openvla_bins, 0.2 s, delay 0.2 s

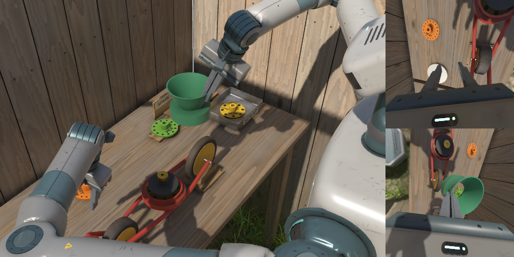R 40 -95 1250, -31 57 76, -78 -62 14, 2. L -296 192 1180, -20 65 74, 88 44 -15, 53. Base. Camera 1087, 0 -76 -65

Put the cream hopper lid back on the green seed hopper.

114 156 110 128 119 120 0 116 135 129 138 109 111 105 128 128 128
